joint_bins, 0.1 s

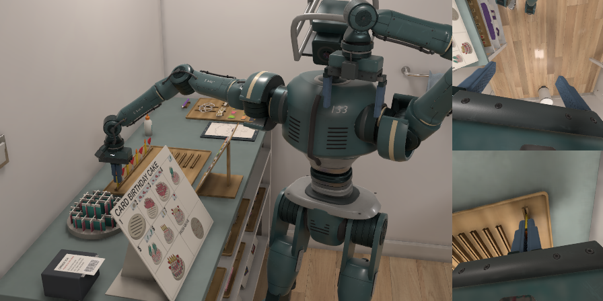R joints 75 102 -116 62 -66 57 -67, 159 -740 44, -1 0 -100, 33 -95 0, 3. L joints 159 35 -113 96 -34 106 -123, 314 161 540, 0 0 -100, 0 100 0, 110. Torso joints 479. Base. Camera 1517 575 1001, -77 -48 -42, -53 85 -1

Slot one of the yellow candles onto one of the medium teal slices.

128 130 132 130 125 130 129 0 128 128 128 128 128 128 128 255 128 128 128 128
